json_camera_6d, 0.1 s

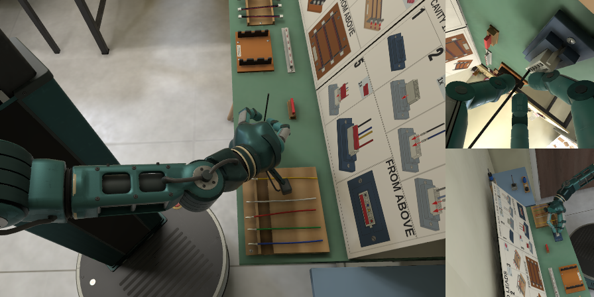R 82 -50 671, 21 -45 87, -96 6 27, 17, tips 0 -15 152, 17 10 153, -13 8 153. Base. Camera 1409, -5 -47 -88
{"arm": {"position": [0.082, -0.050, 0.671], "rotation": [0.174, 0.893, 0.415, -0.962, 0.064, 0.266], "gripper": 0.017, "thumb": [0.000, -0.015, 0.152], "index": [0.017, 0.010, 0.153], "middle": [-0.013, 0.008, 0.153]}, "base": [0.000, 0.000, 0.000]}

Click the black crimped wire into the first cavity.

{"arm": {"position": [0.082, -0.052, 0.670], "rotation": [0.095, 0.888, 0.449, -0.980, 0.004, 0.199], "gripper": 0.020, "thumb": [0.000, -0.015, 0.152], "index": [0.021, 0.012, 0.154], "middle": [-0.014, 0.008, 0.153]}, "base": [0.000, 0.000, 0.000]}
